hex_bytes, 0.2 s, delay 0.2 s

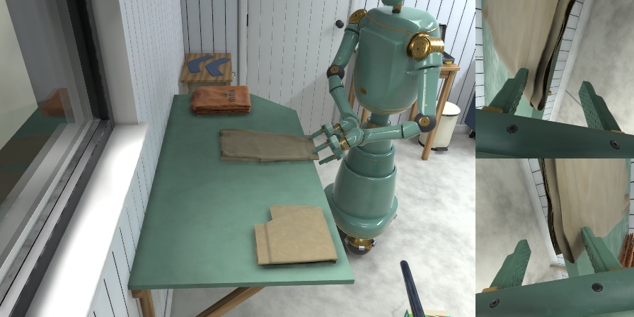R 389 1042 1720, -84 55 -3, -55 -84 -1, 65. L 389 1044 1596, -85 53 -2, 53 85 2, 65. Base. Camera 1039, 0 55 83, 100 0 0

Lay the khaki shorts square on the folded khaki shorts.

7F981282480E7F67F57007FE7EA8218017F57F7723800800800
